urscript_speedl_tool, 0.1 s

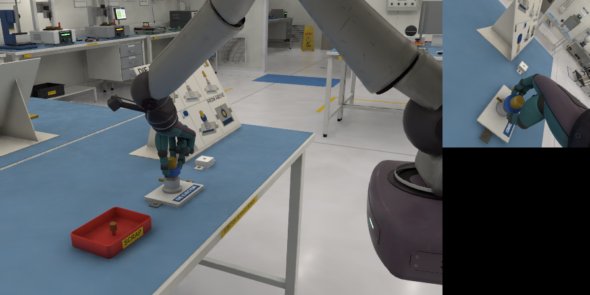R -120 376 956, 0 100 0, 31 0 95, 37, tips 14 20 124, 24 71 125, 6 71 125, -10 43 56, -22 42 51. Base. Camera 444, 0 32 95, 100 1 0

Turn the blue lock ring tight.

speedl(in_tool([0.002, -0.002, 0.000, -0.03, 0.02, 2.06]), a=5)
rq_move(197)
set_thumb([0.000, 0.000, 0.000])
set_index([0.000, 0.000, 0.000])
set_middle([0.000, 0.000, 0.000])
set_ring([0.000, 0.000, 0.000])
set_little([0.000, 0.000, 0.000])
set_base([0.000, 0.000, 0.00])
